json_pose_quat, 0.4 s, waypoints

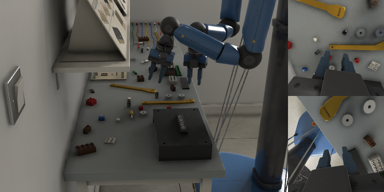R 279 39 837, 0 0 -100, 93 -36 0, 31. L 455 125 891, 24 -6 -97, -93 27 -24, 31. Base. Camera 556 1615 1505, -3 -91 -42, -100 4 -1
{"right": {"position": [0.279, 0.039, 0.837], "rotation": [0.000, -0.824, -0.567, 0.001], "gripper": 0.031}, "left": {"position": [0.455, 0.125, 0.891], "rotation": [0.079, -0.598, 0.792, -0.094], "gripper": 0.031}, "base": [0.000, 0.000, 0.000]}

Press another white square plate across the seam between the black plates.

{"right": {"position": [0.279, 0.039, 0.838], "rotation": [0.000, -0.824, -0.567, 0.002]}, "left": {"position": [0.455, 0.125, 0.892], "rotation": [0.078, -0.598, 0.792, -0.095]}, "base": [0.038, 0.103, -0.002]}
